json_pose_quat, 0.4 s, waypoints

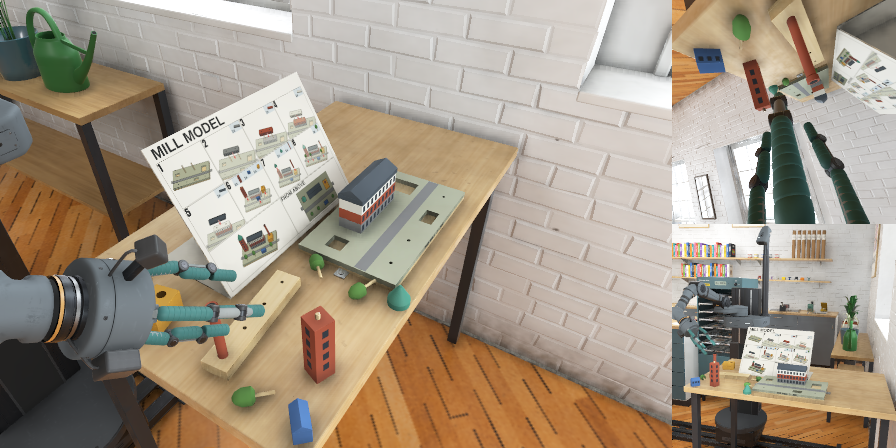R 720 94 182, 24 79 -57, -94 4 -34, 68. Base. Camera 1065 -195 650, -43 67 -61, 84 54 0
{"arm": {"position": [0.720, 0.094, 0.182], "rotation": [0.423, -0.667, 0.582, 0.191], "gripper": 0.068}, "base": [0.000, 0.000, 0.000]}

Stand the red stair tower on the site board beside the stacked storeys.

{"arm": {"position": [0.739, 0.109, 0.188], "rotation": [0.384, -0.518, 0.713, 0.276]}}
